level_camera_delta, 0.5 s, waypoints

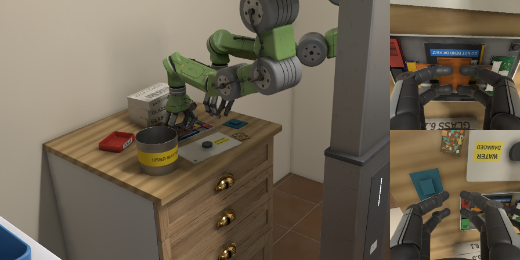R 48 673 1620, -6 100 -5, -76 -8 -64, 18, tips 18 -17 146, 18 17 146, -18 17 147, -18 -17 146. L -94 733 1592, -1 100 0, -76 0 -65, 8, tips 18 14 125, 18 -10 125, -18 -10 125, -18 10 125. Base. Camera 1628, -2 41 91, 100 6 0

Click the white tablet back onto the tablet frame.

R499500500500499500501t500499501i500501500m500500500r500500500 L502477500499500499516t500507505i500491505m500490505r500509505 B500500500
